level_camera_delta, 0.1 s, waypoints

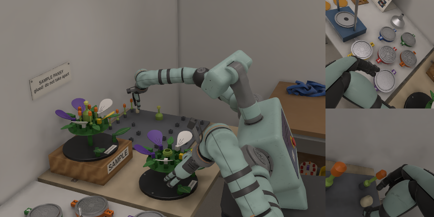R -154 867 1995, 0 100 0, -34 0 94, 24, tips 13 14 105, 13 64 106, 6 37 62. L 26 642 1041, -17 48 86, 64 -62 46, 81, tips 13 10 103, 18 -89 104, 3 -89 105. Base. Camera 1680, -1 41 91, 100 3 0

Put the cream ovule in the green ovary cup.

R500517500500499500494t500505500i500497500m500500500 L499500500500501500500 B501499501
